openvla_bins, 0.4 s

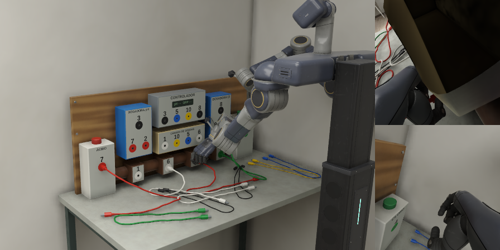R 324 -106 2143, 3 77 64, 69 -48 54, 13, tips 17 27 106, 17 67 107, 6 43 74, -10 40 66, -21 39 59. L 55 181 2125, -11 83 54, 79 -26 55, 2, tips 19 -36 107, 18 -60 109, 6 -45 63, -10 -43 56, -22 -42 51. Base. Camera 769, 1 -97 -26

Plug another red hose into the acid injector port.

128 128 128 128 128 128 35 128 128 128 128 128 128 128 128 128 128 128 128 128 128 128 126 127 131 128 128 128 0 128 128 128 128 128 128 128 128 128 128 128 128 128 128 128 128 128 128
